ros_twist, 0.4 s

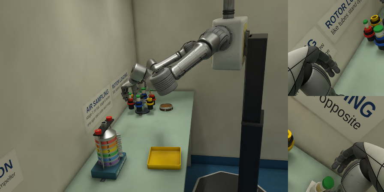R 789 -234 951, 0 0 -100, 98 21 0, 50, tips 13 18 134, 26 83 135, 7 84 135, -11 44 71. L 600 277 1052, 0 0 -100, -96 28 0, 49, tips 13 -18 134, 25 -83 135, 7 -84 136, -11 -43 71. Base. Camera -153 1537 1589, 43 -84 -33, -90 -44 -8

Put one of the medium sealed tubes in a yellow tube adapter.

right_twist: {linear: {x: 0.000, y: -0.002, z: -0.049}, angular: {x: 0.00, y: 0.00, z: 0.00}}
right_gripper: {position: 0.032}
right_thumb: {thumb_x: 0.006, thumb_y: 0.026, thumb_z: 0.000}
right_index: {index_x: 0.000, index_y: -0.027, index_z: 0.000}
right_middle: {middle_x: 0.000, middle_y: -0.026, middle_z: 0.000}
right_ring: {ring_x: 0.000, ring_y: 0.000, ring_z: 0.000}
left_twist: {linear: {x: 0.000, y: 0.000, z: 0.000}, angular: {x: 0.00, y: 0.00, z: 0.00}}
left_gripper: {position: 0.049}
left_thumb: {thumb_x: 0.000, thumb_y: 0.000, thumb_z: 0.000}
left_index: {index_x: 0.000, index_y: 0.000, index_z: 0.000}
left_middle: {middle_x: 0.000, middle_y: 0.000, middle_z: 0.000}
left_ring: {ring_x: 0.000, ring_y: 0.000, ring_z: 0.000}
cmd_vel: {linear: {x: 0.000, y: 0.000}, angular: {z: 0.000}}
